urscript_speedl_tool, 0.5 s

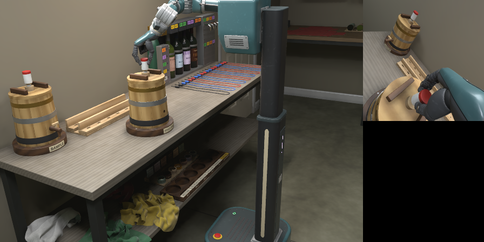R -177 367 1614, -2 100 3, -98 -2 19, 21, tips 16 27 124, 24 62 125, 6 65 125, -10 43 55, -22 42 51. Base. Camera 676, -2 37 93, 100 4 0

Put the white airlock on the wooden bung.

speedl(in_tool([0.001, 0.001, -0.004, 0.00, 0.00, 0.00]), a=5)
rq_move(192)
set_thumb([-0.004, -0.043, 0.012])
set_index([0.003, 0.019, 0.005])
set_middle([0.000, 0.022, 0.008])
set_ring([0.000, 0.000, 0.000])
set_little([0.000, 0.000, 0.000])
set_base([0.000, 0.000, 0.000])
